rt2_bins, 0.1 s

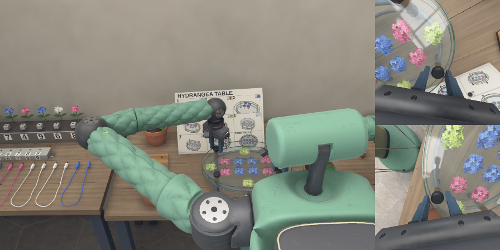R 501 -32 137, 0 0 -100, 83 56 0, 37. L 666 211 138, 0 0 -100, 65 76 0, 37. Camera -555 257 1168, 80 5 -59, 1 -100 -7

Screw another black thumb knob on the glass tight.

0 128 128 128 128 128 171 160 128 128 127 128 128 170 166
